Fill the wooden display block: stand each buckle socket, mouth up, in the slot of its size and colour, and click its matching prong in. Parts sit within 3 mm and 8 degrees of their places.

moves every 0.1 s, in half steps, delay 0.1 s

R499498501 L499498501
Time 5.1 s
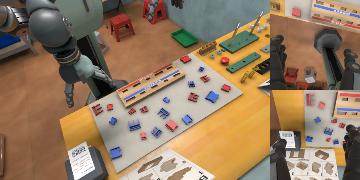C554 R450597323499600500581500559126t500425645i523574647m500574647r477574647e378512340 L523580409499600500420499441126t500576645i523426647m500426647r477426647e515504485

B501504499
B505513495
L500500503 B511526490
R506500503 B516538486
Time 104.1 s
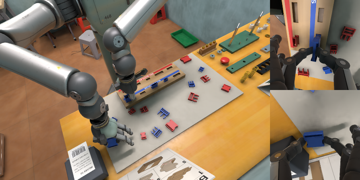C554 R459648296502599486599500515036t500470645i523579644m500524646r477579645e394555336 L477641347490598516548519414000t500508643i523422645m500492646r477422645e527546394

L502496504t500501500m500500499
L502488504t500503500m500498499
L502474504t500509500i500492496m500493499r500492496
R502492504 L503464503t500512501i500484491m500492499r500486492
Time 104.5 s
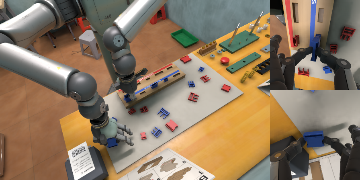C554 R459648296502599486599500515036t500470645i523578645m500524646r477577645e394555336 L477640347490598516548519414003t500510643i523422645m500489647r477422645e527545394

R508474509500498500500 L513454500499502502500i500483490m500493500r500483490
R516454518500494500500e512466504 L526448500496510505500t500505502i500484490m500497501r500487491
R532442531500474500500e512454507 L549446504487536513500t500503501i500489492m500497501r500488491
R546442545501452498500 L569448507475562524500i500493494
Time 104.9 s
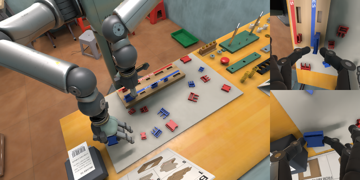C554 R461644298502599486599500517036t500470645i523578645m500524646r477577645e395552336 L479631347489598515545518413020t500520644i523405636m500482646r477406636e529540397

R557448560506436489500m500489497 L585450510463578529500i500496496m500499500r500494495
R565454566508428478500t500509498m500486496 L594452512455586530500e635466587
R570462572507422467500t500511497m500484495 L598458513447590527500
R575466576504420457500t500512497m500482494 L599464511440588523500
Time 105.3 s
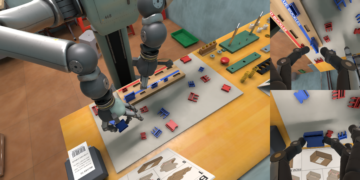C554 R473633309515599493582492557036t500470645i523578645m500524646r477577645e393546338 L497621348474597499491496400023t500521645i523399630m500480647r477398630e556531411

R576474577502422450500t500514496m500480493 L595478510438582516500
R577480576496424445500t500515496m500478492e459538503 L589490508440576510500
R577486573490426440500e463544501 L564508501448564504500
R574492571485432436500e477552500 L535524495460546498500
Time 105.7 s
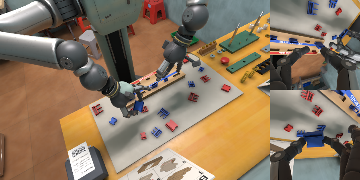C554 R490627326547587512529472592035t500471645i523578645m500524646r477577645e384552339 L517615349455586478440452436023t500521645i523398629m500481646r477398629e580532434

R566500564481442435500e483556499 L514520496478524498500
R560506556478450438500 L504506498493508499500
R555510547482462446500
R545514537487474459500
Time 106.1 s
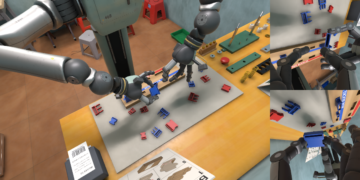C554 R506626341572562530474485595035t500471645i523578645m500524646r477577645e381562339 L522619348450582472428443461023t500521645i523398629m500481646r477398629e584536438

R525512520493488474500
hold
R500500503500500497500t500512497m500481494 L497498503
Rt500507498i500499501m500488497
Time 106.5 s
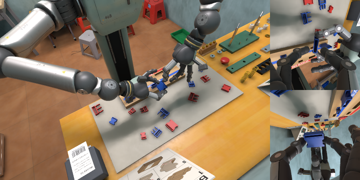C554 R512628346580549536461497592035t500471645i523578645m500524646r477577645e382569338 L522619348450582472428443461023t500521645i523398629m500481646r477398629e584536438

Rt500506499m500490498
Rm500490497
R499500502
R499500502
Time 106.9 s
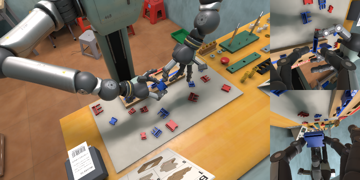C554 R512628346580549536460498592036t500470645i523577646m500524646r477577645e382569338 L522619348450582472428443461023t500521645i523398629m500481646r477398629e584536438

hold
hold
L490512500500502503500
L481522495499504504500
L481524495
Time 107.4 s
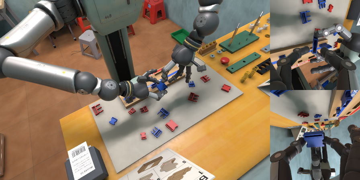C554 R512628346580549536460498592036t500470645i523577646m500524646r477577645e382569338 L521621347449581473428442461023t500521645i523398629m500481646r477398629e584537437

L487516497
L490510500
R500498503 L494506501t500498500m500501500
L497504500t500495500m500505500
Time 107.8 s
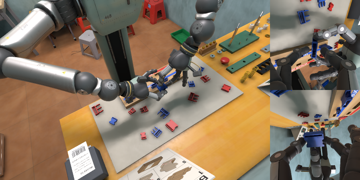C554 R512628346580549536460497592036t500470645i523577646m500524646r477577645e382569338 L518624346448581473428441462023t500521645i523398629m500481646r477398629e583539434

L499502502
Lt500495500m500505500
Lt500495500m500505500
Lt500495500m500505500
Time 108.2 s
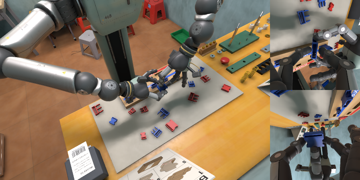C554 R512628345580549536460497592036t500470645i523577646m500524646r477577645e382569338 L518625346448581473428441462014t500516645i523398629m500485647r477398629e583540434

Lt500495500m500501500
Lt500499500m500502499
Rt500505499m500492498 Lt500489495i500501502m500520491r500503502
Rt500502500m500497500 Lt500478488i500503503m500536478r500505504
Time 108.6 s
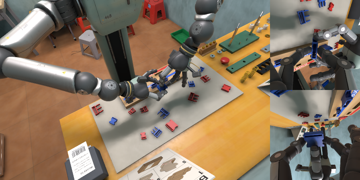C554 R512628345580549536460497592036t500470645i523577646m500524646r477577645e382569338 L518625346448581473428441462010t500513645i523398629m500486647r477398629e583540434

R499496502t500499500m500501500 Lt500470481i500506505m500545467r500506505
R493492499 L500498503i500506505m500543468r500506505
R485488496t500499500 L506498505i500506505m500543468r500506505
R481486492t500499500m500500499 L516500513i500506505r500507505
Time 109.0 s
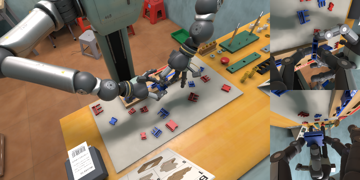C554 R511627345580549536460497592040t500469645i523577646m500526647r477577645e382569338 L518625346448581473428441462005t500511644i523403634m500488646r477404635e583540434

R478486490t500497500m500502500 L522500523504496501500t500472483i500507505m500544468r500507504
R474486487499498502500t500494500i500512493m500508500r500512493 L528500533522478502500i500507504r500507504
R474488479495498506500t500499500i500517490m500503501r500516491 L531500538537460502500i500507504r500507504
R486498470486496517500t500497500i500517489m500505500r500517490 L530500545550448499500i500507504r500507504e495482503
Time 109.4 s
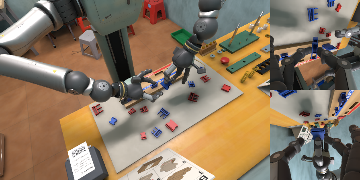C554 R506625342579550536460498592046t500466645i523582643m500529646r477582643e377568339 L523625351450583476434445448005t500511644i523411639m500488646r477412640e585540437

R501512464477494528500i500513491m500504500r500515490 L532502552555440496500i500507504r500506503e490478497
R517526470471490536500t500499500i500509494r500510492 L533506555557436490500i500507504r500506503
R529534477467488543500i500506496m500502500r500507494 L533508558558432485500r500505503
R534540487466486548500i500505496e635434486 L532512559554432482500
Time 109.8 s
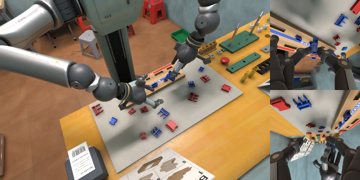C554 R507629335564571529454504589051t500465645i523599632m500534647r477599632e386559337 L530627362461592492467478408005t500511644i523419644m500488646r477419643e584536438

R534540489464482551500r500503498e658430499 L529518560552430478500
R532540492466482552500e664440514 L524524556546432475500
R528540494468482552500 L522530549540436476500
R523542498472482547500 L517536539532444477500
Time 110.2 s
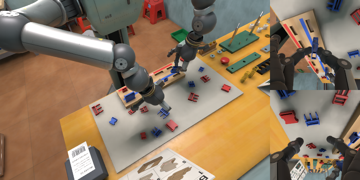C554 R513638331530594515441506581051t500465645i523602630m500534647r477603629e417546337 L536631375475596510517515403005t500511644i523420645m500488646r477422645e581534434

R517540501477484541500 L512540530524454481500
R510534503482490532500 L505538519512474489500
R505526504488494521500 L501532508504492495500
R500516503494496511500 L497518503
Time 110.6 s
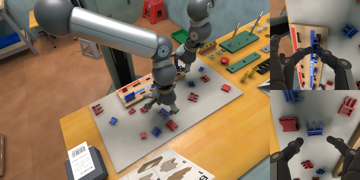C554 R516647330503600501432501574051t500465645i523602629m500534647r477603629e445543345 L539640380482597519545525414005t500511644i523420645m500488646r477422645e580538430

L496504502
hold
hold
hold
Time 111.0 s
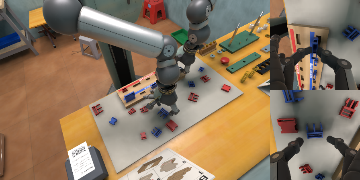C554 R516648330500600500432500573051t500465645i523602629m500534647r477603629e449543347 L539642381482597519545525414005t500511644i523420645m500488646r477422645e580540429

hold
L497498500
R496498502 L496498499
hold
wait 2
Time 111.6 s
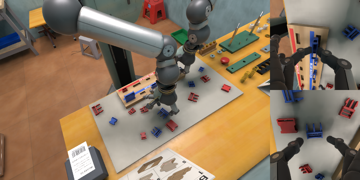C554 R516648330500600500432500573051t500465645i523602629m500534647r477603629e449543347 L539641380482597519545525414005t500511644i523420645m500488646r477422645e580540429

R498506499 L501504498500498503500
R498514496500498500500 L503510497
R498524496 L501512498500500503500
R498528499 L500510500e497502495
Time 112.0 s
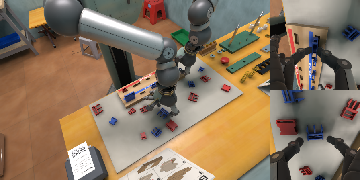C554 R516650330500600500431500572051t500465645i523602629m500534647r477603629e450544347 L539643380481596519545526415005t500511644i523420645m500488646r477422645e581541429

R499524502 L503506500
R497516503 L506500499
L502502501
L497506503498500499500
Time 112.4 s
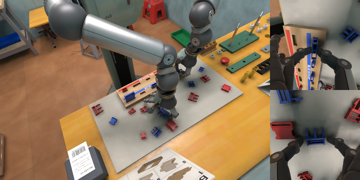C554 R516655329500600500431500572051t500465645i523602629m500534646r477603629e451548346 L540644379480596519545526415005t500511644i523420645m500488646r477422645e580541429

R497504500 L492506504492498491500
L491504505486498486500
L493500505489498488500
Rt500499500
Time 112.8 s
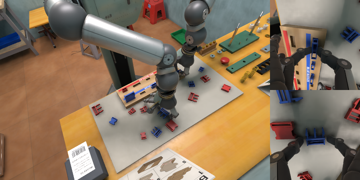C554 R516655329500600500431500572051t500465645i523602629m500534646r477603629e451548346 L539646380486598513547518414005t500511644i523420645m500488646r477422645e581541430

Rm500501501
hold
Rt500502500m500499501 L497500500
R499502502t500505500m500495501 L495504503494500495500
R499500502 L493506505489500488500t500479489i500501500m500536478
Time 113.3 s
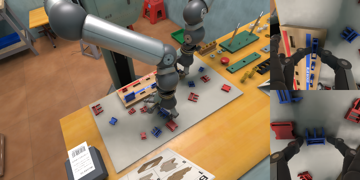C554 R516655329500600500431500572051t500465645i523602629m500534646r477603629e451548346 L539646380487598512548517414005t500511644i523420645m500488646r477422645e581541430

Rt500505500m500495500 L495504503490500490500t500492497i500501500m500514495
R499500502500498497500t500505500m500494500 L497502503t500501500i500499500m500500501
Rt500505500 L499502502i500499500m500500499
Rm500494500 Lt500501500m500500499
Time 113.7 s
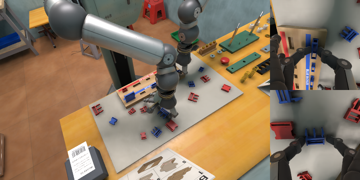C554 R516654330500600500431500572045t500470645i523602629m500532647r477603629e450548346 L539647381493600506549509413007t500512644i523421645m500487647r477422645e581540430

L500496500t500501500m500500499
R498498499 L500488500t500503500m500498500
R498492499 L499474502t500508500i500493496m500494500r500492496
R500486500t500502499m500498499 L499464502t500509500i500488493m500494500r500486492
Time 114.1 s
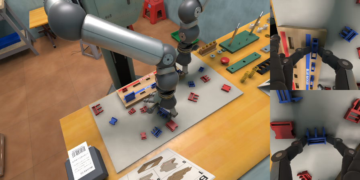C554 R516654330500600501430500572040t500473645i523602629m500531647r477603629e450548346 L539646381493600506549509413011t500514644i523420645m500485647r477422645e581540431

R499474502t500508498i500498502m500491497r500498501 L498458496t500506501i500487492m500496500r500486492
R496466505500502500500t500513496i500494505m500483495r500495504 L498456490499504502500t500502501i500482487m500501500r500481486
R493458505502506494500t500516495m500478493r500494505 L495450481494526508500t500495499i500488491m500508498r500487491e494474511
R491452505509508486500i500494505m500478493r500494505 L491446470486548514500t500499500i500491493m500501500r500490492e498472519
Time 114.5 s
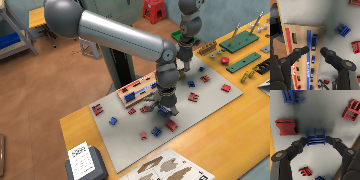C554 R516650330500600500431500572037t500474645i523601631m500529646r477600631e449545346 L539638379493600506547509412023t500521645i523406637m500480647r477407637e581536433

R485446509515512476500i500494505r500494505 L484444459479564519500t500497499m500504499r500496497
R481442513521514465500t500514496i500493505r500494505 L478444451472574521500t500491497i500501501m500513495r500503502
R480442518526516459500i500493505m500479494r500493505e367510464 L475446446465576521500t500499500i500499499m500501500r500500499
R478444521532516454500t500513496i500494504r500493504e359526470 L470450442460578521500t500495499i500501501m500507498r500502502
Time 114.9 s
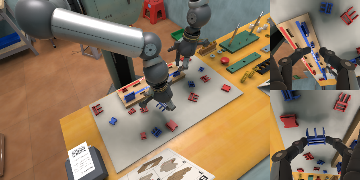C554 R514639332517598509437504578036t500475644i523593637m500529646r477594636e431542340 L536626371480598497505498400013t500517644i523399630m500486645r477398630e581531438

R479450529534514452500i500494504r500496502 L468460441455576517500t500504502i500498498m500492503r500497497
R481458533535512454500i500495503r500496502 L466468441452574515500
R488468537534510455500m500480494r500494503 L463482444450570511500
R497480539533510457500r500493504 L464494450451564506500e503518487
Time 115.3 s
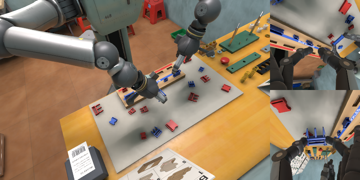C554 R511628338550582527448504585036t500475644i523586642m500529646r477587640e401550336 L529617357462591482453464419013t500516644i523399631m500486646r477399631e583532441

R508498532529508464500i500498501r500494503 L466510462459552503500r500498498e501516486
R515510523521504471500r500495502 L473520476470536502500
R511510514511502483500 L486514489483520502500r500498498
R505502507505500494500
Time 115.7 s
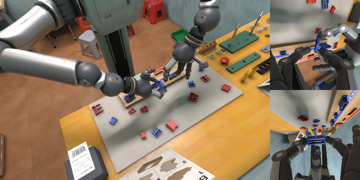C554 R512626345571559538453500588036t500475644i523584643m500529646r477580644e388564336 L522618348450583473429444457017t500518645i523399631m500483646r477402633e584536438

Ri500498501
Lr500498498
hold
R499500502 L499500502r500497497
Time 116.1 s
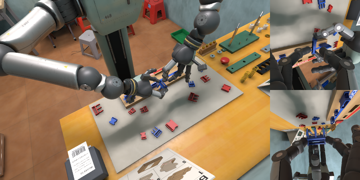C554 R513626346573556539453499588036t500475644i523582644m500529646r477578645e387565336 L521619348449582473428442461017t500518645i523399631m500483646r477404635e584537438

hold
L500500503r500495496
hold
hold
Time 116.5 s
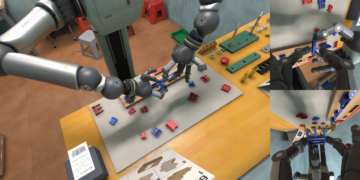C554 R513627345573556539453499588036t500475644i523582644m500529646r477578645e387565336 L521619347449582473428442461017t500518645i523399631m500483646r477405635e584537438

Lr500496496
Lr500496497
L493504502501500496500
L486514501504502488500r500496496
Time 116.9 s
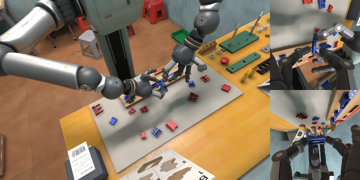C554 R513627345573556539453499588036t500475644i523582644m500529646r477578645e387565336 L521619348449582473428442461017t500518645i523399631m500483646r477401632e584537438

L482520500504502488500r500498498
L484520497502502494500
L490516497
L496508499500500500500
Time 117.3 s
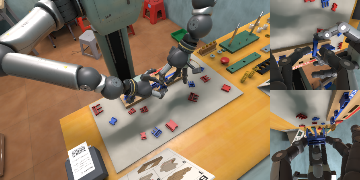C554 R513627345573556539453499588036t500475644i523582644m500529646r477578645e387565336 L518623347454585476424448460017t500518645i523399631m500483646r477397629e581536433

L496504502t500496500i500498498m500503500
L497502503t500495500m500504500
L497502503t500495500m500504500
Lt500495500m500504500
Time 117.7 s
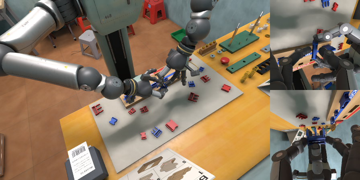C554 R513627346573556539453499588036t500475644i523582644m500529646r477578645e387565336 L518625347454586476424448460014t500516645i523400631m500485646r477397629e580536431

Lt500495500m500504500
Lt500495500m500504500
Lt500495500m500505500
Lt500500499m500505500
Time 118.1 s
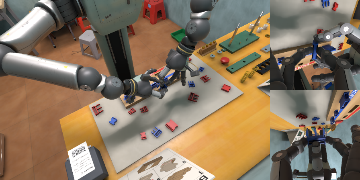C554 R513627345573556539453499588036t500475644i523582644m500529646r477578645e387565336 L517625347454586476424448460004t500511645i523400631m500489647r477397629e580537431

Rt500506498m500490498 Lt500494497i500498498m500510496r500501501
R499496502t500499500m500499500 L500496503t500482490i500501500m500527484r500506505
R497492500m500501500 Lt500471482i500504503m500539470
R490490497 L503498503t500469480i500506505m500541467r500506505
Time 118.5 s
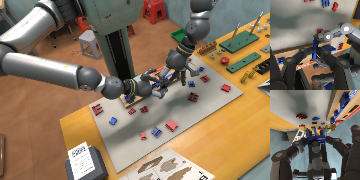C554 R513626345573556539453499588037t500474645i523582644m500530647r477578645e387565336 L517625347454586476424448460000t500510645i523401632m500492646r477398630e580536431

R479486491t500499500m500501500 L510500510502498501500t500471481i500505504r500506505
R471480482 L521500522504494501500t500472483i500503502r500506505
R467478471502502504500t500492500i500509494m500505500r500511494 L528496533516480500500t500473483i500503502m500541467r500507505
R467484455507508513500t500489500i500513492m500508500r500517491 L531494541534456499500r500507504
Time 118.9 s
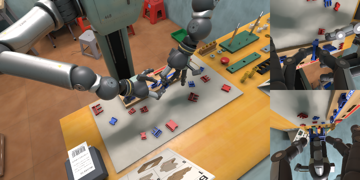C554 R509624343573556539453499588040t500473645i523582644m500531647r477578645e384564337 L520625349454586476425449458000t500507643i523408638m500492646r477405636e582537433

R471496440512520530500t500496500i500513491m500501500r500516490 L534492551547438497500i500503502r500505503
R481510428515532548500i500513491m500497500r500513491e550456489 L536492557553426492500r500506504e487476500
R494524425516542562500i500509493m500494500e587446485 L535494562555420486500m500541468r500507504e481472492
R504536426513552570500i500507494r500509492 L535496565554416482500e477478484
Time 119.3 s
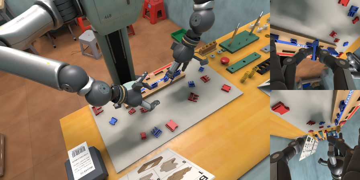C554 R503623330565568534468483593050t500467645i523595635m500534647r477594636e386558337 L527624359464593487452470418000t500507643i523412640m500493645r477412640e582533436

R512546432508560573500 L535502565549416478500r500502501e478484482
R515554437499566574500i500502498 L532510565546416473500i500501500r500502501
R515558450493566566500i500504496r500504496 L526520557538422472500
R514558460488566560500i500504496r500504496 L519530546529428474500
